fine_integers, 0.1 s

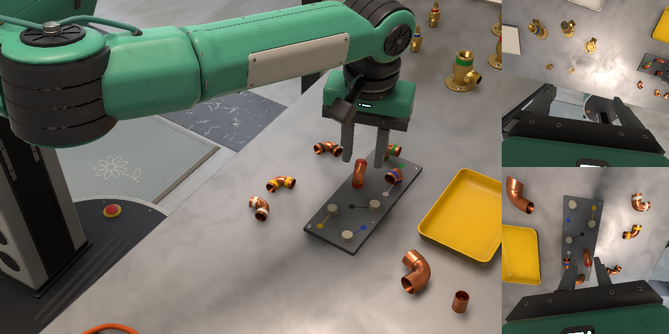R 658 61 65, 0 1 -100, -98 -21 0, 33. L 602 374 245, 0 0 -100, 0 -100 0, 110. Camera 904 -583 688, -41 60 -69, 85 52 -5
65789,6092,6477,-24419,19699,112,3325,60225,37395,24529,31403,9,-33,11000

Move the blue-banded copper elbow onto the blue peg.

67691,7306,7580,-22993,21359,108,3324,60233,37407,24516,31411,8,-18,11000
